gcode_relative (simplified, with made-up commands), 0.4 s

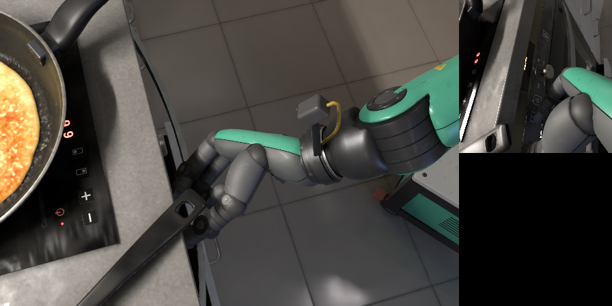R 521 718 825, 18 91 -37, 77 -36 -52, 20, tips 21 28 154, 23 84 154, 9 54 92. Camera 399 822 1406, 20 -32 -92, -82 -58 2

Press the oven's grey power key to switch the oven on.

G91 G1 X-6.5 Y-10.1 Z0.6 A-1.0 B-0.7 C-0.2 S25.4
M100 (index) 0.0 4.0 0.4
